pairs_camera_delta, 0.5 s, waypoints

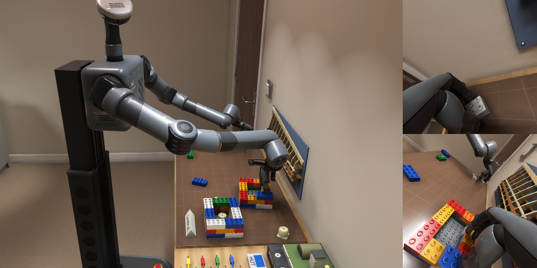R 254 210 1367, -1 93 37, 7 -36 93, 43, tips 17 17 124, 26 76 125, 6 76 124, -13 40 67. L 248 46 1892, 0 92 39, -82 23 -53, 28, tips 15 -23 124, 25 -67 125, 6 -67 124, -13 -42 58. Base. Camera 825, 2 -92 -40

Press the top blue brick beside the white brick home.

R: position x=-2 y=-3 z=-6 rotation rx=+2.0 ry=-1.7 rz=+0.2 grip=-3 thumb thumb_x=-2 thumb_y=+3 thumb_z=+0 index index_x=+0 index_y=+0 index_z=+0 middle middle_x=+0 middle_y=+0 middle_z=+1 ring ring_x=+0 ring_y=+0 ring_z=+0 | L: position x=+6 y=-4 z=-8 rotation rx=-0.1 ry=+1.4 rz=+1.2 grip=-15 thumb thumb_x=+2 thumb_y=-7 thumb_z=-1 index index_x=+0 index_y=+3 index_z=-1 middle middle_x=+0 middle_y=+3 middle_z=-1 ring ring_x=+0 ring_y=+1 ring_z=+1 | base forward=+0 left=+0 turn_left=+0.0
